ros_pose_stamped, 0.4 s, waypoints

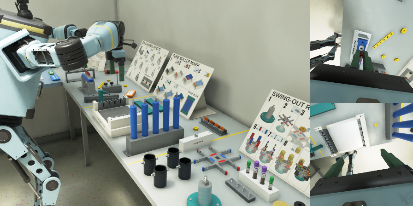R 395 -366 1092, 0 0 -100, 0 -100 0, 110. L 417 320 964, -1 1 -100, 100 2 -1, 11. Base. Camera -63 -1651 1508, 42 82 -38, 89 -45 0
right_pose: {position: {x: 0.3953, y: -0.3656, z: 1.0923}, orientation: {x: -1.000, y: 0.000, z: 0.002, w: 0.000}}
right_gripper: {position: 0.1100}
left_pose: {position: {x: 0.4170, y: 0.3197, z: 0.9644}, orientation: {x: -0.701, y: -0.713, z: 0.000, w: 0.005}}
left_gripper: {position: 0.0115}
base: {forward: 0.0000, left: 0.0000, turn_left: 0.000}

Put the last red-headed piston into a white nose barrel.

right_pose: {position: {x: 0.3956, y: -0.3657, z: 1.0928}, orientation: {x: -1.000, y: 0.000, z: 0.001, w: 0.001}}
left_pose: {position: {x: 0.4172, y: 0.3196, z: 0.9362}, orientation: {x: -0.701, y: -0.713, z: 0.000, w: 0.004}}
left_gripper: {position: 0.0005}
base: {forward: 0.0001, left: -0.0001, turn_left: 0.000}
